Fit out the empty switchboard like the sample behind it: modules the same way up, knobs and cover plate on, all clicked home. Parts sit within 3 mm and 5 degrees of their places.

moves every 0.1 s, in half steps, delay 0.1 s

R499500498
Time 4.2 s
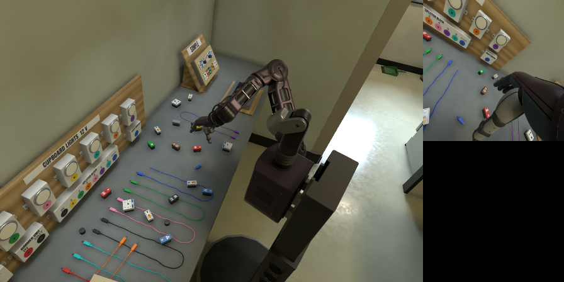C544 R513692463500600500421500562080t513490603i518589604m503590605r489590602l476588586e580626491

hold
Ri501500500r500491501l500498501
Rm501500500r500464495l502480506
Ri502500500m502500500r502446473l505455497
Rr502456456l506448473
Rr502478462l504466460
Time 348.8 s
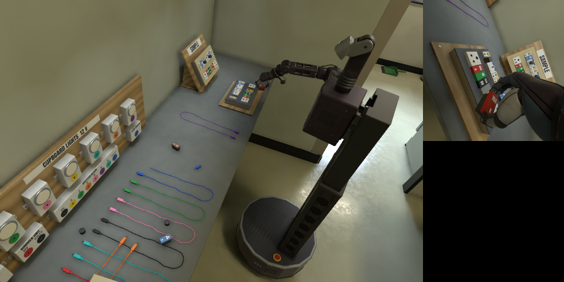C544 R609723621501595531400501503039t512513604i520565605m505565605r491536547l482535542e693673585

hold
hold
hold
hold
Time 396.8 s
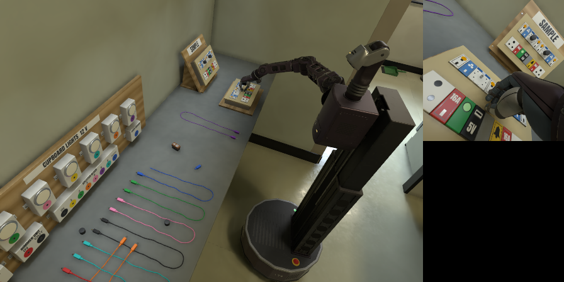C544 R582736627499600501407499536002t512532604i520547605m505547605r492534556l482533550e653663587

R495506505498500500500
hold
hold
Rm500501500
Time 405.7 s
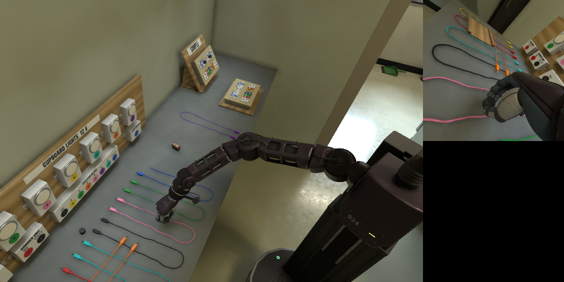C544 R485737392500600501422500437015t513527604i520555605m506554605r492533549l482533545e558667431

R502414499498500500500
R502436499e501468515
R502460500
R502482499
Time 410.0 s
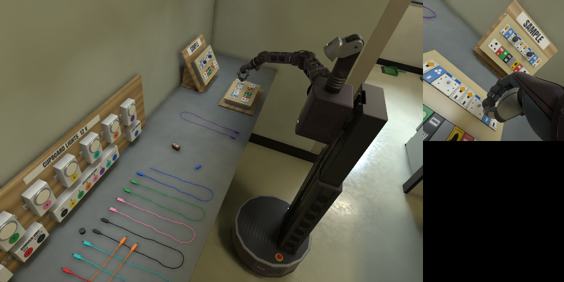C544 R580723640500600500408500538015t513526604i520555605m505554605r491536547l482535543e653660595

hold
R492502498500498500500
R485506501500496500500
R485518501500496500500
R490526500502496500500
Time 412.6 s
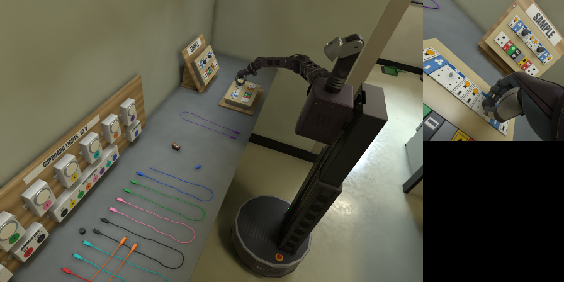C544 R578733641501600500407500536016t513526605i520554605m505554605r491536547l482535543e647665594

R501496496t500497500i500504500m500504500
R499488496t500496500i500505500m500505500
R500476498
R500470498t499506500i500495500m501496500r500498508l501498507
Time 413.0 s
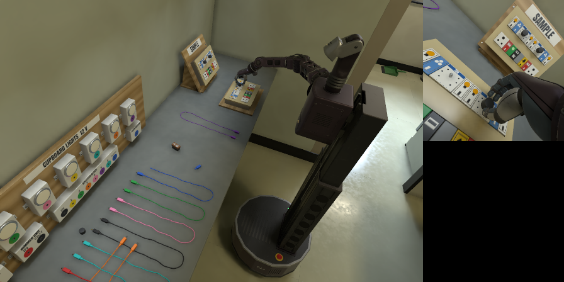C544 R578731641501600500407500536024t513522605i520559605m505558605r491536547l482535543e648665594

R499478498498500500500t499506500i500495500m501496500
Rt500506500i499494500m501496500
R496500499t500506500i499495500m500495500l500500502
R498502500500500498500t500505500i500495500
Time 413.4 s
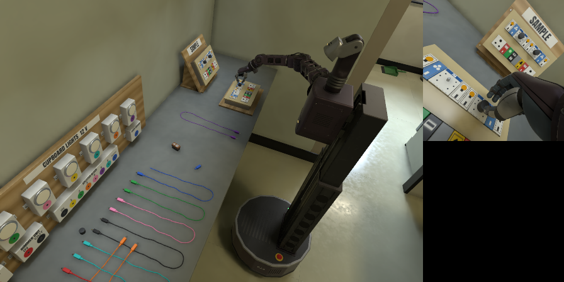C544 R577729641501600499407501536012t513529605i520553606m506554605r491534555l482533550e648664594

R499502498t500505500i500494500m500495500
R499500498499500498500t500506500i500494500m500495500
R499500498i500494500m500495500
R499502498i500494500m500495500
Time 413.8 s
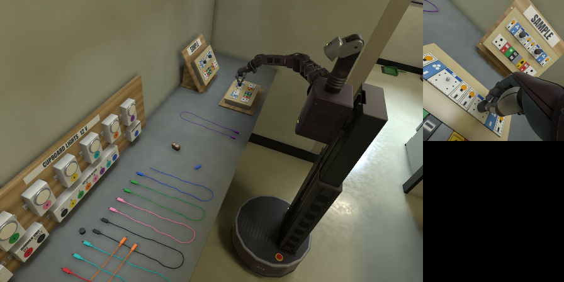C544 R577729641502600498407503535000t513535605i520546606m505547605r491534555l482533550e646664594

R500508498m500495500
R501514496t500504499i499497499m500499500
R501518496t501507498i499496499m500498499r500500499l500500499
R501522496t501509497i499496498m499498498r500500498l500500498
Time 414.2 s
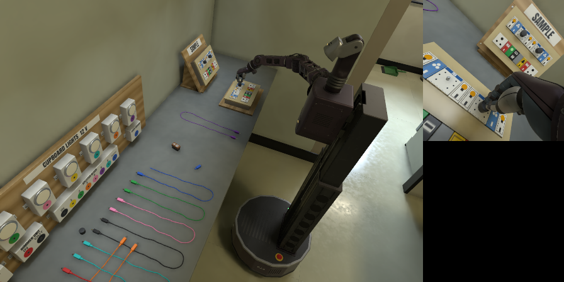C544 R577730641501600499407502536000t512536605i520544606m506544605r491534555l482533549e646665594

R500528498t501511496i499494498m499496498
R500534498r500500498l501500498
Rt501513495i498493497m500496498r500500498l501501498
R499530498t501511496i498494498l501500499
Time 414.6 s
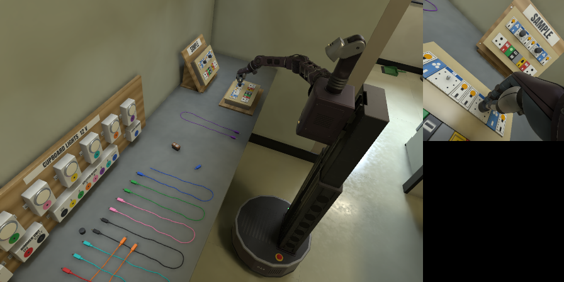C544 R577731641500600499407501536000t513537605i521543606m505543604r491534552l482533547e645666594

R499510498t501507497i498496498m500499499
R501492496t500499499i500502499m500504500r500500502l500500501
R499486498t500493500i501508501m500506501r500500504l500500503
Rt500493500i501507500
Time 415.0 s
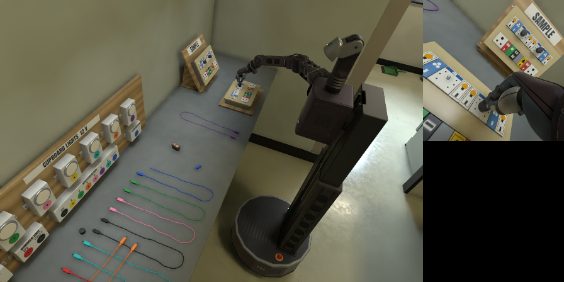C544 R577730642502600498407503535000t512535604i520545606m505546604r492534553l482533548e646665594

Ri500505500r500500502
Ri499501499
hold
R501492496t500488500i500511500m500511500
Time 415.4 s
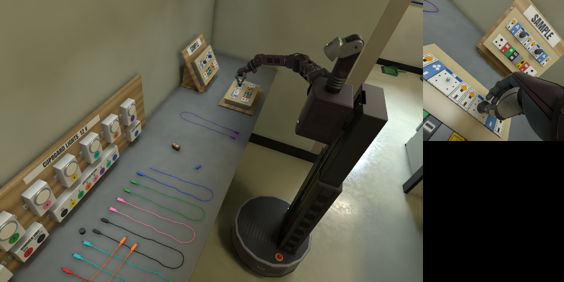C544 R577729641502600499407503536006t512530604i520549605m505549605r492534555l482533550e646664594

R501480494502500500500t500484500i500515500m500516500
R511470478503500503500
R528468451i500507500
R545474424501500502500
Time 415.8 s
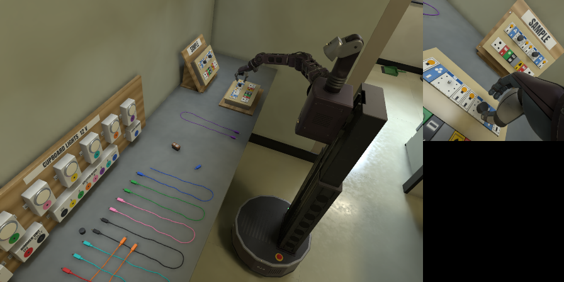C544 R579724637501600500407501536036t512515604i520563605m505564605r492534555l482533550e654660595

R556486404i500501500
R563496392
R563500390
R554500402
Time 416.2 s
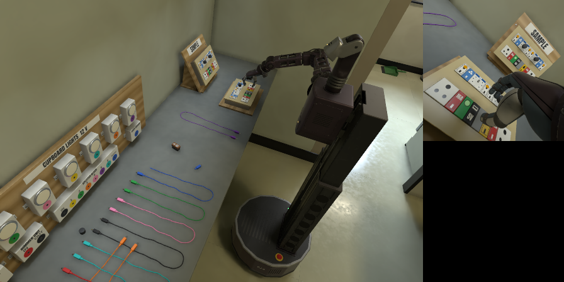C544 R591723617500600501407500536038t512514604i520564605m505565605r492534555l482533550e672652592

R538500425
R523502454
R509502480
R502502492
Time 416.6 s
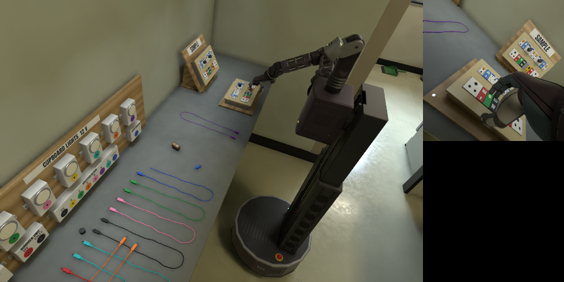C544 R597723607500600501407500536038t512514604i520564605m505565605r492534555l482533550e678648590

R499500498500500500500
hold
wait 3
R499502498
hold
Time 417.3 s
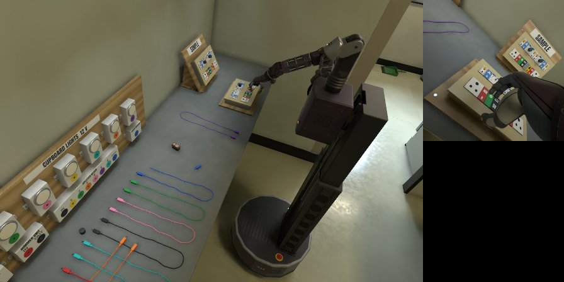C544 R597723607500600500407500536038t512514604i520564605m505565605r492534555l482533550e678648590

hold
hold
B501502502
B504506508
B509512517
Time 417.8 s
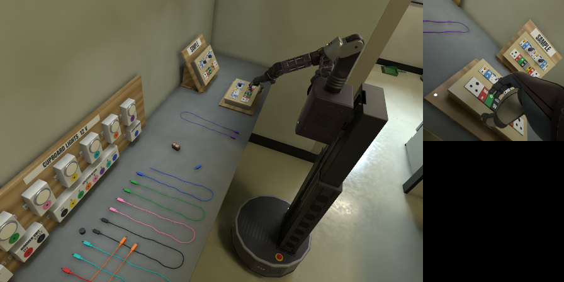C544 R595723606500600500406500535038t512514604i520564605m505565605r492534555l482533550e676648590

R495500497 B514518527
B519525536
B523531544
B527538552
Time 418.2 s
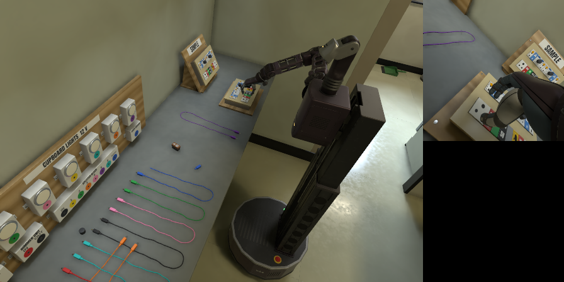C544 R572723593500600500403500525038t512514604i520564605m505565605r492534555l482533550e653648585

B530542559
B533547566
B536551571
B537554574
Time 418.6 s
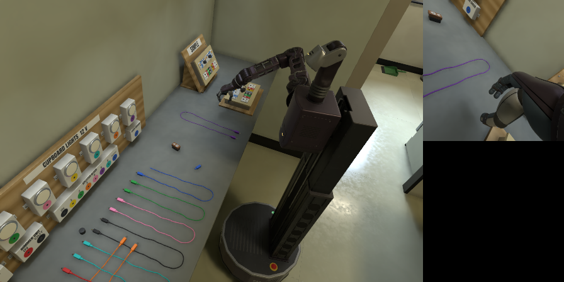C544 R536723567500600500400500509038t512514604i520564605m505565605r492534555l482533550e612648570

B539557578
B540559582
B540559582
B540560583
